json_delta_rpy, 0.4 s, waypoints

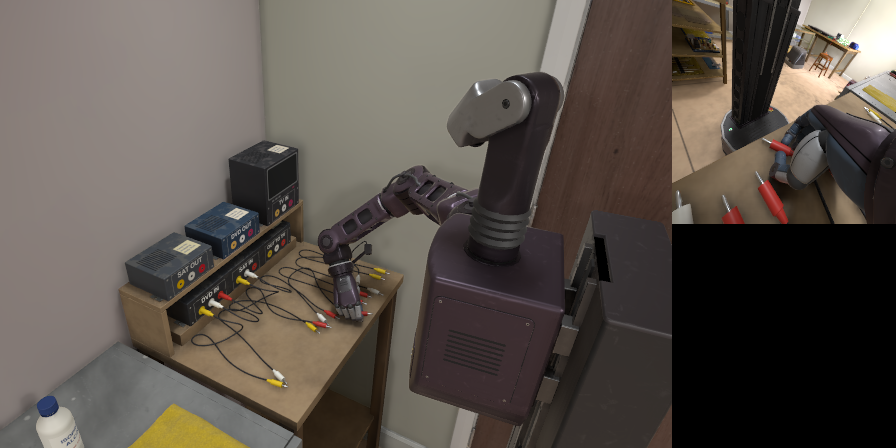R 314 -350 798, -32 -13 -94, -37 93 0, 3, tips 15 26 90, 15 48 91, 5 36 62, -8 34 55, -18 33 50. Base. Camera 56 538 1619, 30 -80 -51, -93 -37 3

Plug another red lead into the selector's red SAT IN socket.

{"arm": {"position": {"x": -0.3, "y": -0.6, "z": 2.1}, "rotation": {"roll": -0.2, "pitch": -0.1, "yaw": 0.1}, "grip": 0.00, "thumb": {"thumb_x": 0.1, "thumb_y": 6.2, "thumb_z": -2.3}, "index": {"index_x": 0.2, "index_y": -5.0, "index_z": -2.4}, "middle": {"middle_x": 0.1, "middle_y": 0.1, "middle_z": -5.2}, "ring": {"ring_x": 0.0, "ring_y": 0.0, "ring_z": -3.0}, "little": {"little_x": 0.9, "little_y": 1.1, "little_z": -3.5}}, "base": {"forward": -0.5, "left": 0.0, "turn_left": 0.0}}
